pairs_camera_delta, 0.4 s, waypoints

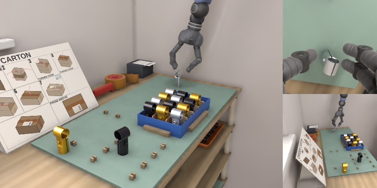R 193 -131 1211, -22 88 42, -94 -30 15, 41, tips 0 -33 176, 15 31 178, -15 31 178. Base. Camera 470, -1 -93 -38

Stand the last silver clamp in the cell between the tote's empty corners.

position x=+6 y=-13 z=+43 rotation rx=+0.6 ry=+13.0 rz=+5.4 grip=-1 thumb thumb_x=+0 thumb_y=+0 thumb_z=+0 index index_x=+0 index_y=-1 index_z=+0 middle middle_x=+0 middle_y=+0 middle_z=+0 | base forward=+0 left=+0 turn_left=+0.0
